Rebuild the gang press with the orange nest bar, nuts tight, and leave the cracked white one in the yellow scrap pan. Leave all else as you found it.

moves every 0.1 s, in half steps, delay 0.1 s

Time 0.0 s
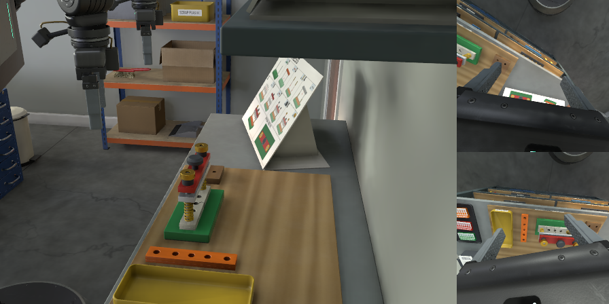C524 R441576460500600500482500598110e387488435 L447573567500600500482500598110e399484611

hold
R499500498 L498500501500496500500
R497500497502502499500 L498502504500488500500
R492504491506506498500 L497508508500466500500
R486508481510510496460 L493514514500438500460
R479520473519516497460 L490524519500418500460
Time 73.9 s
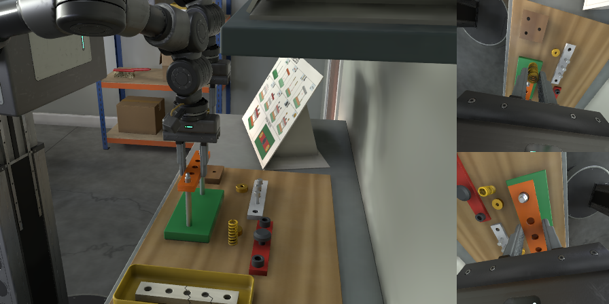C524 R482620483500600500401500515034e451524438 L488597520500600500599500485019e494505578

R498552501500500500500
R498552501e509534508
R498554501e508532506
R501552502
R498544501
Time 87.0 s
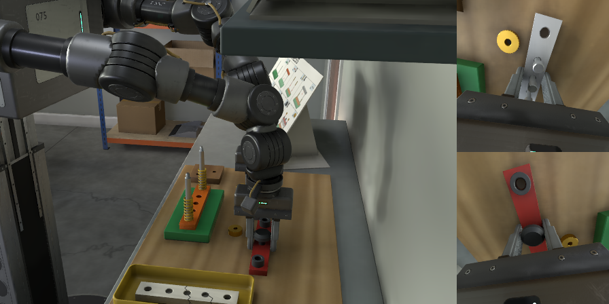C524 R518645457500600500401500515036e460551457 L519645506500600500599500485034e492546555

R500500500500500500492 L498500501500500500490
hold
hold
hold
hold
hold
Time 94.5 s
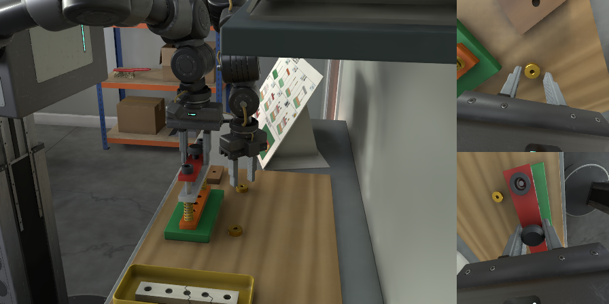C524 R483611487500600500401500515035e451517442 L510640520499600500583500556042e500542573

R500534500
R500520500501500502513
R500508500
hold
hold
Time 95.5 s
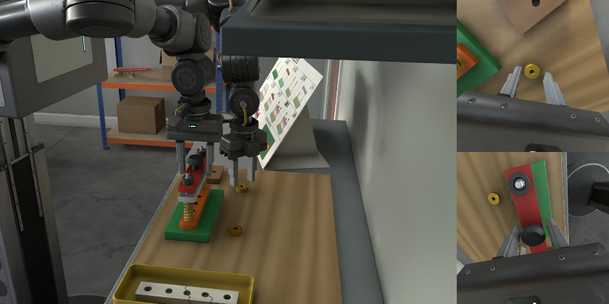C524 R483616487500600500401500515048e451520441 L510640520499600500583500556042e500542573

R502440499500496500500e486452502
R508438493500484500500
R518446487500466500500
R533476477500440500500
R545508466500418500494
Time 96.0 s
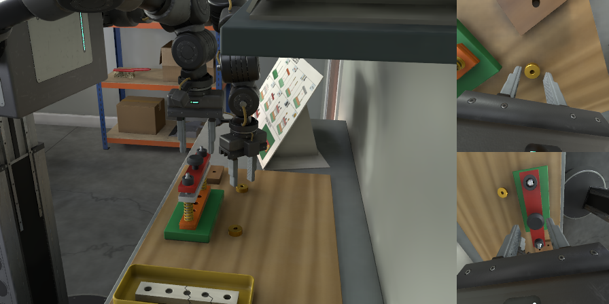C524 R485603486500600500400500502048e448511441 L509640520500600500583500556042e500542573

R552540459500404500500
R555560460500398500500e519524521
R554572461500398500500e522532526
R551574464499406498500e523550517
R539574471500426497500e521560508
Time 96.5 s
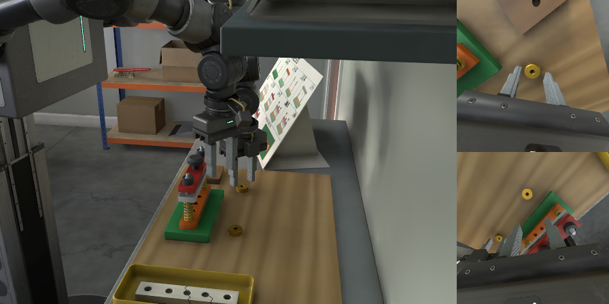C524 R499613476499600500433500425042e452515446 L510640520500600500583500556042e500542573

R525576480500450497500e518570503
R514576488499474498500e513572497
R505574496e510572496
R501558502
R498546501500500500500
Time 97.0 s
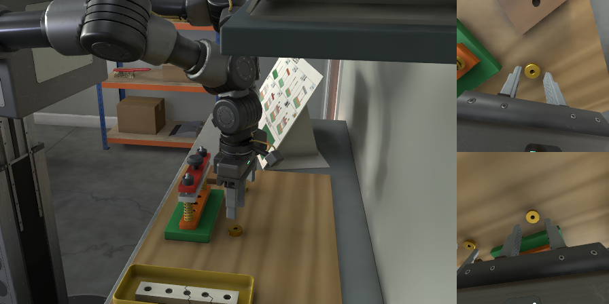C524 R505633471500600500469500405042e456533447 L510640520500600500583500556042e500542573

R498524501
hold
R500500500
hold
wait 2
R500506500 L499508498
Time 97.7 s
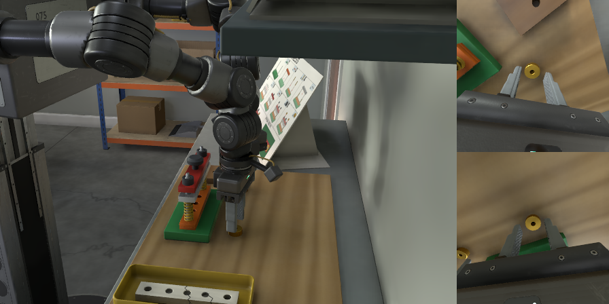C524 R505640471499600500469500405042e457538448 L510640520500600500583500556042e500542573

R499514498 L497514497
R499522498 L499522498
R500524500 L500524500
R500516500 L500516500
hold
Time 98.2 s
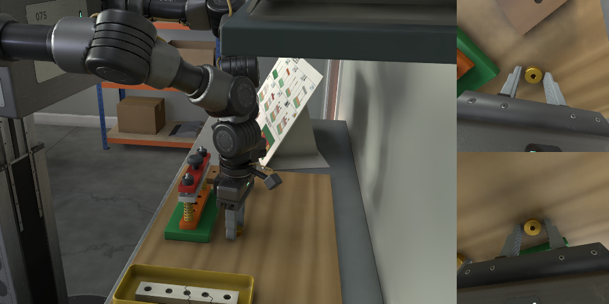C524 R505645471499600500469500405042e457542448 L509645519499600500583500556042e500545572

L498500501
R498498501500500500482 L498500501500500500483
hold
hold
hold
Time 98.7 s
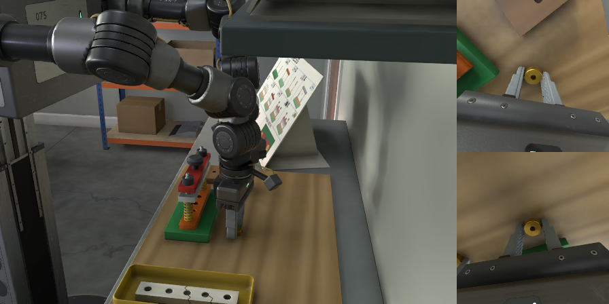C524 R505644471499600500469500405029e457542448 L509645519499600500583500556029e500546572

hold
hold
L500500500499500498495
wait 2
R500492500 L500490500
R500478500 L500478500
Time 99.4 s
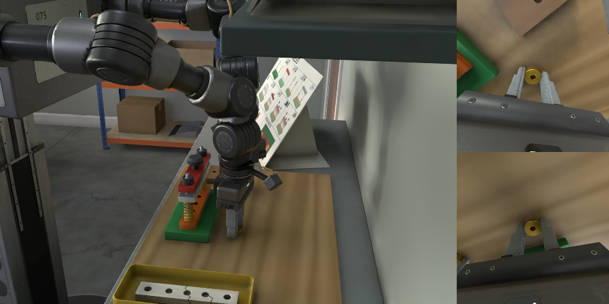C524 R505644471499600500469500405029e457542448 L509645519500600500583500556029e500545573

R500456500 L500456500e501462504
R498438501 L498438501
R497426500 L498426501
R497424500500500500500 L497426500
R497424500500496500500 L496424498501498502500
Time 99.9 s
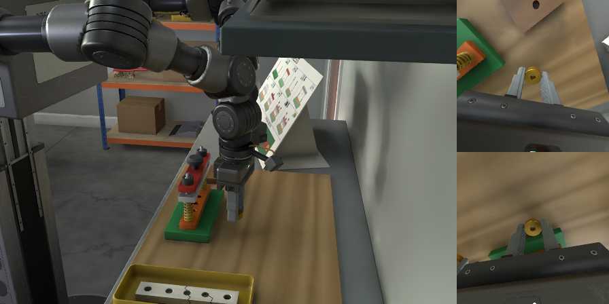C524 R505632471500600500469500405029e456533446 L509632519500600499583500556029e500536574

R492426499500488500500 L490424495501496502500
R475424498500468500500 L471426483500490500500
R455426497500442500500 L450426467500482500500e480440477
R434432497501420502500 L429436456503476500500e471440459
R422442496501408502500 L418450449503472500500e471458451
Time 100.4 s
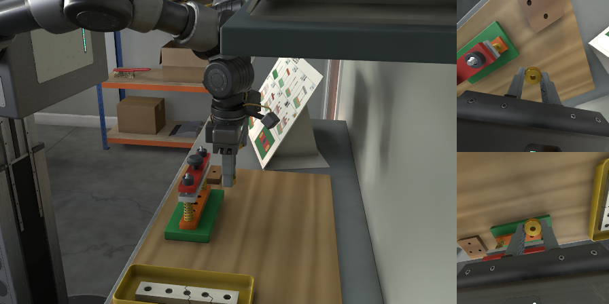C524 R498610471501600500500500400029e448513440 L502610515500600500576500565029e496519571

R424466495501406502500 L422474454500474500500e477484456
R432490496500412503500 L436492460498478501500e483498462
R452508500500438503500 L463502476498486501500
R474512501500466500500 L485504489
R491510502500484500500 L496502498500498500500
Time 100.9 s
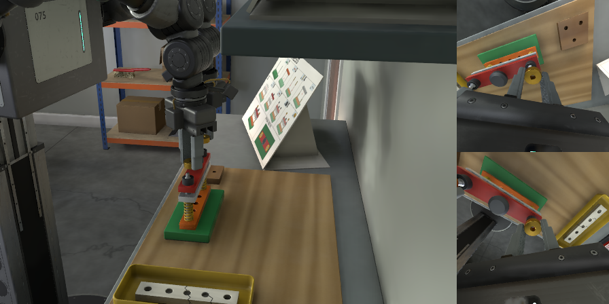C524 R481605470500600500566500425029e441505433 L486606505500600500563500578029e492518562

hold
hold
hold
R499502498 L499504498
R499508498 L499510498
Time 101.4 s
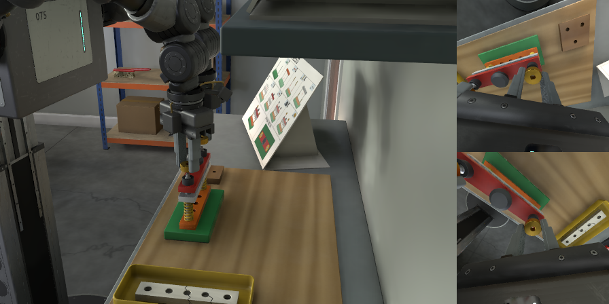C524 R480606470500600500569500428029e441505433 L485606504500600500562500578029e492518562

R497514500 L499514498
R497516500e504506502 L500516500
R500512500e503502503 L498512501
L498506501
hold
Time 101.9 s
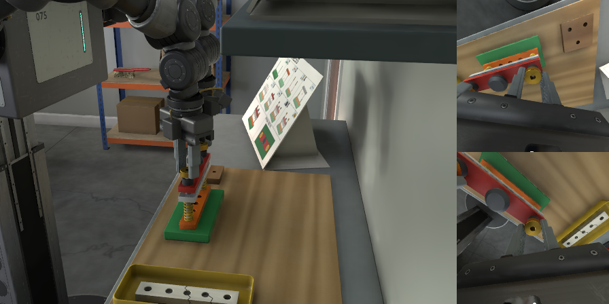C524 R480609470500600500569500428029e442506434 L485609504500600500562500578029e492520562

hold
R498502501500550500500 L498502501500550500500
R498502501500600500500 L498502501500600500500
R498502501500620500500 L498502501500620500500e490476495
R500502500500620500500 L498502501500620500500
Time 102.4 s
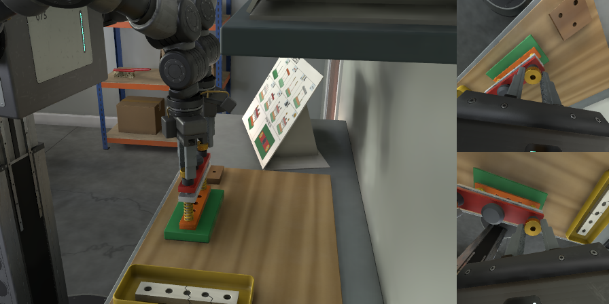C524 R480609470500600500518500402029e442509432 L485609504500600500595500531029e491517561

R500502500500622500500e501518489 L498502501500622500500e485472492
R500502500500622500500 L498502501500620500500
R500502500500622500500 L498502501500620500500
R500502500500622500500e502518490 L498502501502620499500e484474488
R500502500500620500500 L498502501502620499500
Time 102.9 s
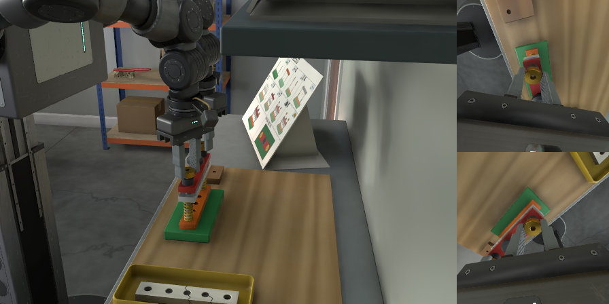C524 R480609470500600500426500433029e442514429 L485609504500600499576500436029e489512560

R499502498500620500500 L498502501500620500500e480474486
R499502498500624500500 L498502501500622500500
R499502498500622500500e500508497 L498502501500620500500
R499502498500622500500e501494504 L498502501500622500500e491490492
R499502498498622501500 L498502501500622500500e500502497
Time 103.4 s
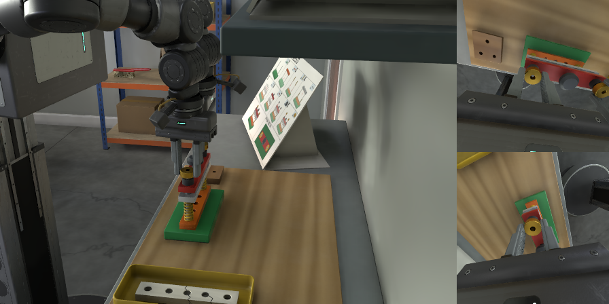C524 R480609470500600500412500548029e442517427 L485610504500600500464500407029e483504557

R497502500498620501500e502508499 L498502501500620500500
R497502500500604500510e500494503 L498504501500604500510e504506502
R497502500500522500508 L498504501500522500508
R497502500500432500500 L498502501500432500500
R500500500500388500500e498480510 L500502500500386500500
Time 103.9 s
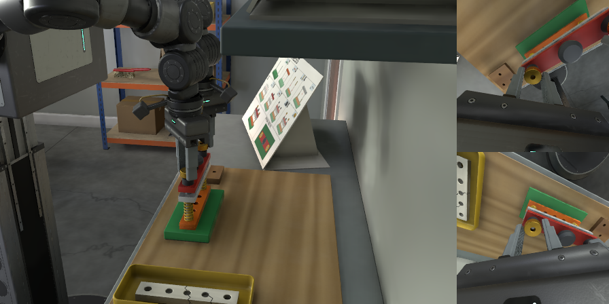C524 R480610470500600500439500579037e442516428 L485610505500600500430500429037e485507558

R502498499500378500500 L502500499500376500500
R500498500500380500500 L500500500500380500500
R498500501500378500500e501480513 L500500500500380500500
R498500501500378500500 L500500500500378500500
R501498502500380500500 L500500500500380500500
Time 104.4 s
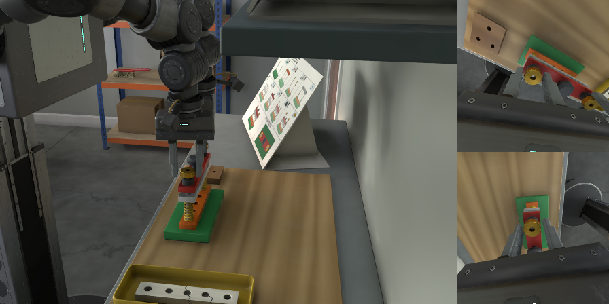C524 R480610470500600500401500490037e442512430 L485610504500600500523500403037e490513560

R500500500500380500500e499478514 L497500500500378500500e510524502
R500500500500380500500 L500500500502380499500
R500498500500378500500e500492506 L498500501501380502500e502506499
R500500500500378500500 L500500500500378500500
R499500498500378500500 L500500500500378500500e499500498
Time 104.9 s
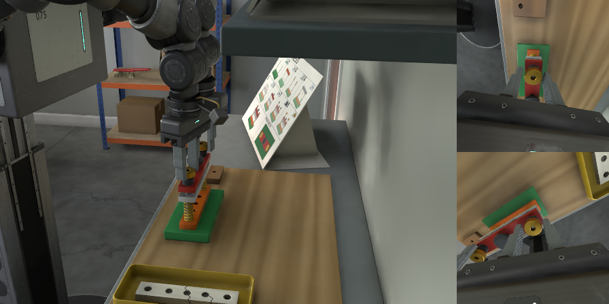C524 R480610470500600500477500403037e442507433 L485610504500600500600500491037e492519561

R500500500500380500500e499504496 L500500500500380500500e500500500
R500498500502380499500 L500498500500380500500
R500500500500398500488 L500500500500396500488e508518506
R500500500500478500500e500508494 L500502500500478500500
R498500501500568500500 L498500501500570500500
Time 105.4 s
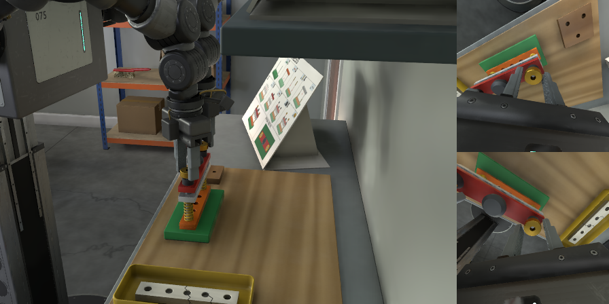C524 R480610470500600500555500417030e442507433 L485610504500600500575500566030e493521562

R498500501500612500500 L498500501500612500500
R500500500500622500500 L498500501500622500500e489472496
R500500500500622500495e501518489 L498500501500622500495
R500500500500622500500 L498500501500620500500
R500500500500622500500 L498500501500622500500
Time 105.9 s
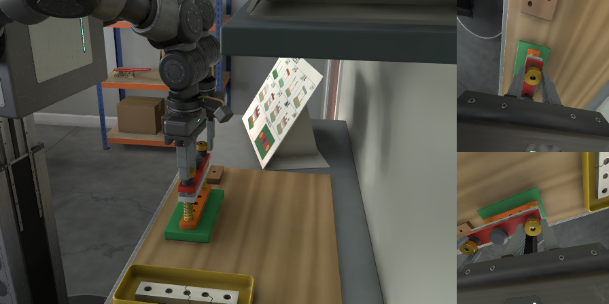C524 R480610470500600500453500412029e442513430 L485610504500600500594500465029e490514561

R500500500500622500500e501516492 L498500501500622500500e484472490
R500500500500622500500 L498500501500622500500
R499500498500620500500 L498500501500620500500
R499500498500620500500e501516492 L498500501502620499500e481472487
R499500498500620500500e500500500 L498500501500620500500
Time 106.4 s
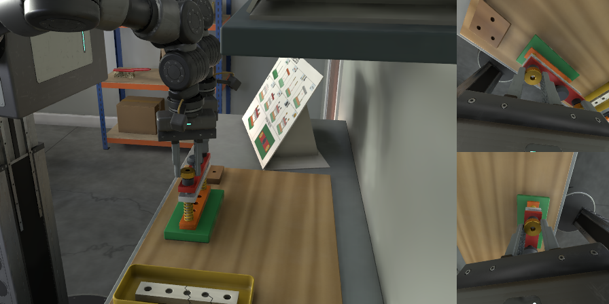C524 R480610470500600500400500494029e443517427 L485610504500600500520500402029e487509559

R499500498500620500500e500496503 L498500501500620500500
R497500500498620501500 L498500501500620500500e490490495
R497500500498622501500e501502502 L500500500500622500500e501502502
R497500500498612501500e501492504 L500500500500612500500
R497500500500570500500 L500500500500570500500e499498498
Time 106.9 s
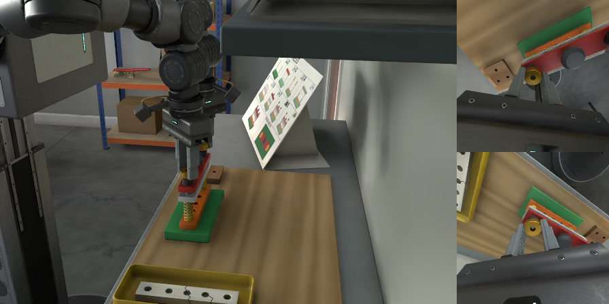C524 R480610470500600500451500587029e443518427 L485610504500600500421500439029e484505557

R497500500500526500500
L500500500500504500500
hold
hold
R497500500498450501510 L500500500500450500510
R497500500498400501508e501482510 L500500500500400500508
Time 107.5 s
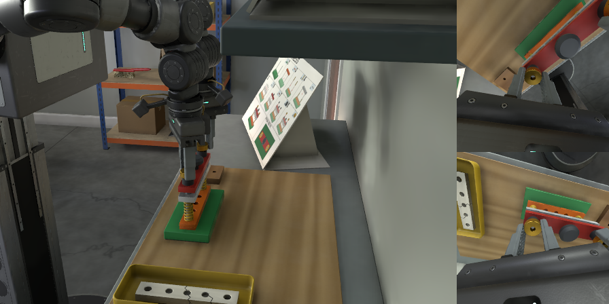C524 R480610470500600500470500595029e442518427 L485610504500600500410500457029e483504557

R497500500500380500500 L500500500500382500500
R500500500500376500500e499478511 L498500501500380500500
R500500500500378500500 L497500500500380500500
R501498502500380500500 L499500498500380500500e512524505
R498500501500382500500 L500500500502380499500
